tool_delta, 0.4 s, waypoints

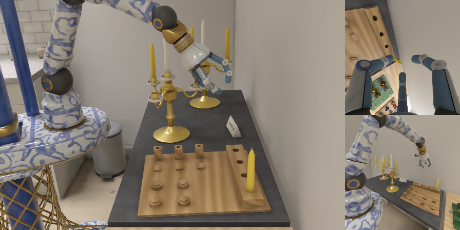R 120 333 961, 60 79 -14, 53 -53 -66, 47, tips 0 -31 146, 27 16 146, -27 16 146. Base. Camera 653, -2 40 92, 100 6 0

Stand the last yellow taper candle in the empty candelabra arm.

R425578622514471525499i500500500m500500500 B500500500
